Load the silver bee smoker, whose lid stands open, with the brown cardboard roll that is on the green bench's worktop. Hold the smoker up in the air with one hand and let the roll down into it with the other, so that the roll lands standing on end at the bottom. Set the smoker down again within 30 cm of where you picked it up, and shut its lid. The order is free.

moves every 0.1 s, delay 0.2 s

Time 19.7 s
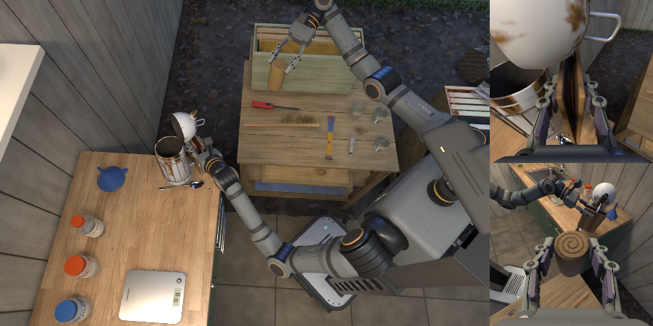C566 R534700431443542429421496561053e615698409 L462745382451541577587518546030e537754280

L555499522501534498500
L555500515501534499500
L555501509501534500500
L554501503501534502500
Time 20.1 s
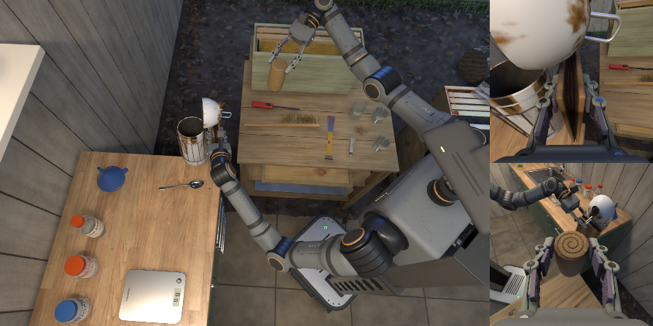C566 R534700432443542429421496561053e615698409 L480746393488542590599513507030e537754285

L552501498502534502500
L550500495504534502500
L548499493505534502500
L545496493506534501500
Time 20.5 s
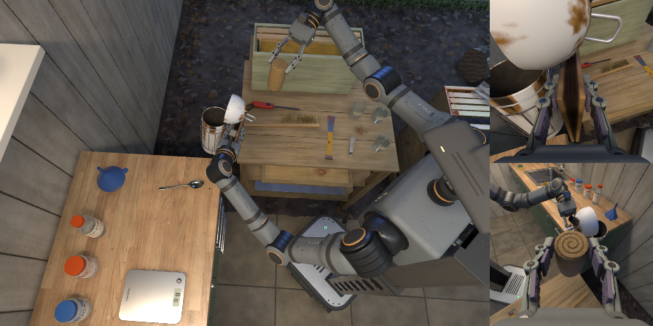C566 R534700432443542429421496561053e615698409 L498747395526542587593513466030e536753290

L542493495507534501500
L541488503509533499500
L541484512509532497500
L541479525507529496500
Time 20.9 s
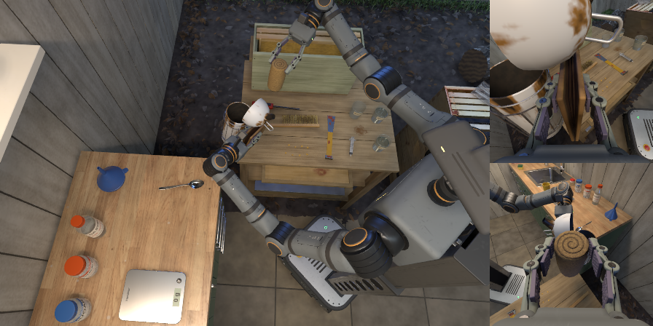C566 R534700432443542429421496561053e615698409 L514748393560538571571516432030e536751298

L540476534504524496500
L534477532502516497500
L525482524501509498500
L514489511
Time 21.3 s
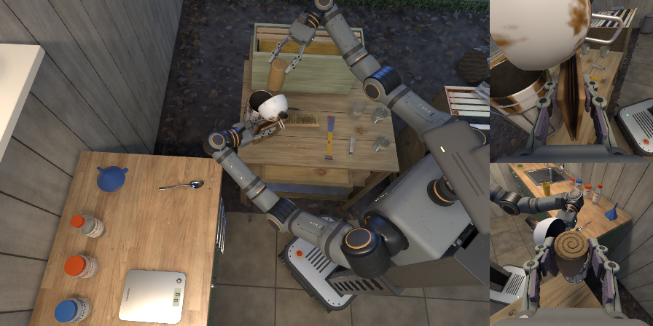C566 R534700432443542429421496561053e615698409 L527743401583530547543519412030e537741316

L506493502
L501496497502500500500
hold
hold
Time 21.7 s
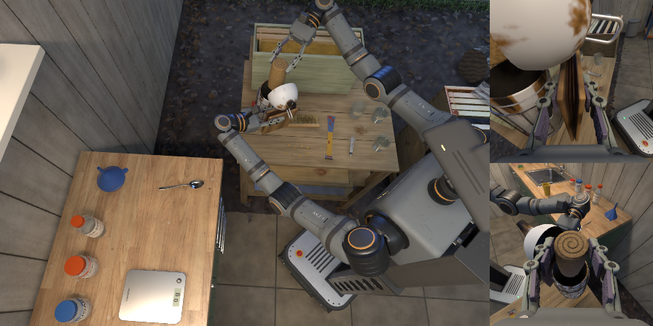C566 R534700432443541429421496561053e615698409 L534739408587529539536518408030e538735324

hold
hold
R504498495
hold
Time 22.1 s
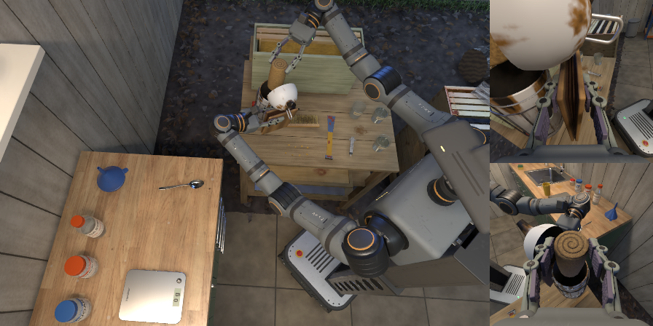C566 R534700432443542429421496561053e615698409 L534739407587529539535518408030e538735324

hold
hold
hold
R500507495502500498500
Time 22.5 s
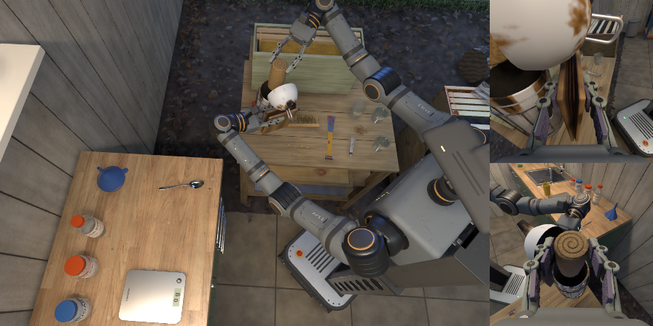C566 R534700431443542429421496561053e615699409 L534739407587529539535518408030e538735324

R498517493504500496500
R497531492
R498540493502501498500
R499545495501501499500
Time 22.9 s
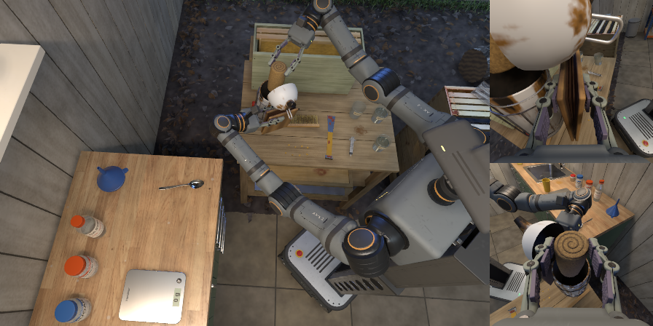C566 R534702431444544430421496561053e615700409 L534739407587529539535518408030e538735324

R500544497
R501536497
R502526497
R502518496
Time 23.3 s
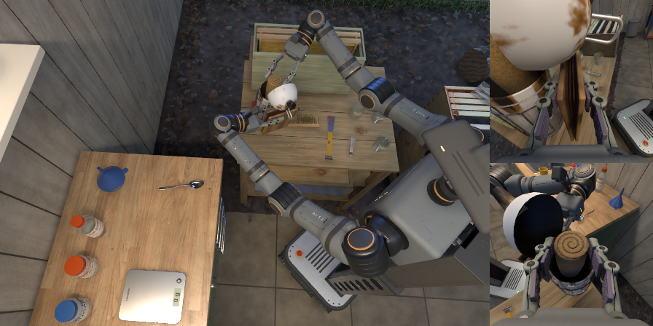C566 R532719430444546431421497562053e615709407 L534739407587529539535518408030e538735324

R502515496500500500510
R502509497500500500508
R502504497
hold
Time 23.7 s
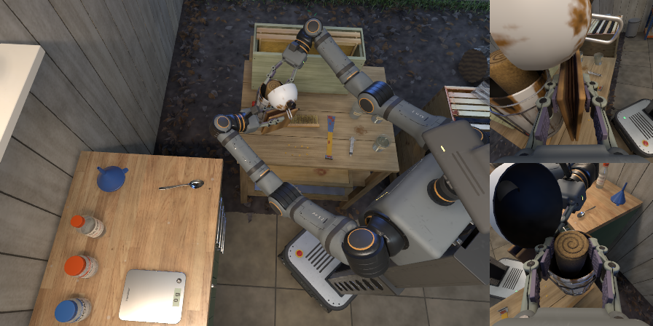C566 R532727430444546431421497561055e615713406 L534739407587529539535518408030e538735324

hold
hold
hold
hold
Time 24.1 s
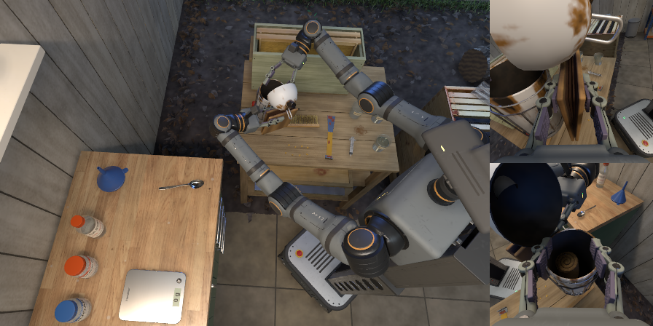C566 R532728430444546431421497562062e615713406 L534739407587529539535518408030e538735324

hold
R502498497
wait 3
R502487498
R504478500501500501460
R509473503505499504460
R516477505509499508460
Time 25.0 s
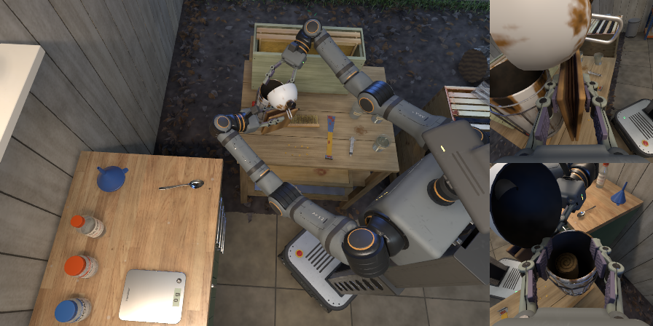C566 R532726430444546431421497562062e615713406 L534739407587529539535518408030e538735324

R525485506513499513500
R532493504516499516460
R542501500519498516460
R549506493520498515468
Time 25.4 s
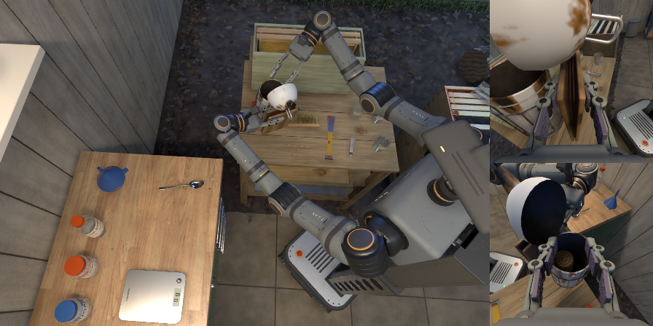C566 R535719432441548435422485560045e618715407 L533739407587529539535518408030e538735324

R552508479520496513500
R549506463519494511500
R537500445516492511500
R521493432511490512500
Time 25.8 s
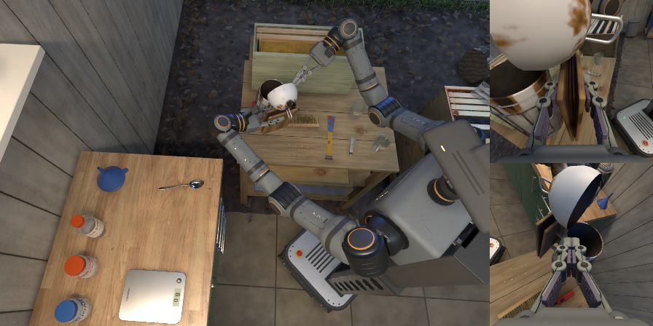C566 R551721431433551447426457552000e632734406 L534739407587529539535518408030e538735324

R500489427506491515500
R483487429503493517500 L500497498
R468487444499496518500
R460484462497499516500
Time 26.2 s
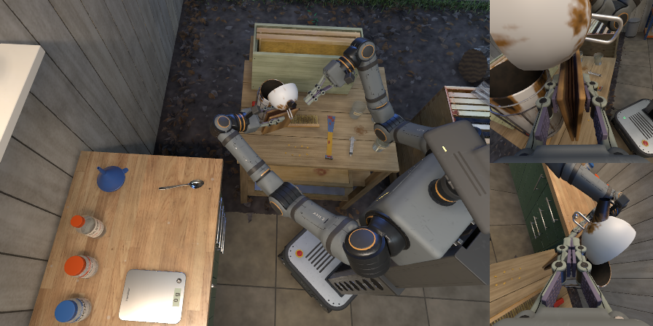C566 R559719407429548449431437536000e641748397 L534739407587529539535518408030e538735324

R466477490497500511500
R476469512
R484467530
R486470538
